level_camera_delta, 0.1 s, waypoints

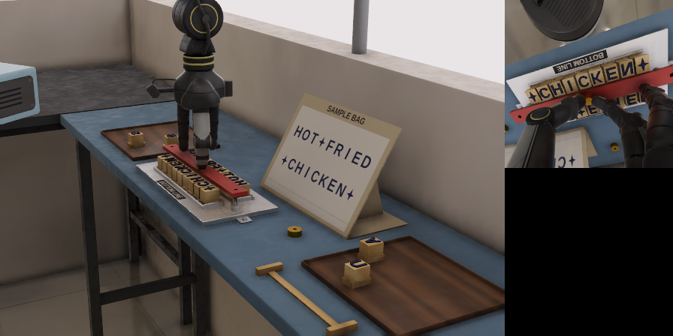R -102 463 1421, 1 100 -1, -14 1 99, 9, tips 0 -18 175, 30 95 176, 0 14 177, -30 95 176. Camera 535, 0 33 95, 100 0 0

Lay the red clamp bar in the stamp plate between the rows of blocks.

R499501499500500500491t500525488i500500500m500464479r500500500
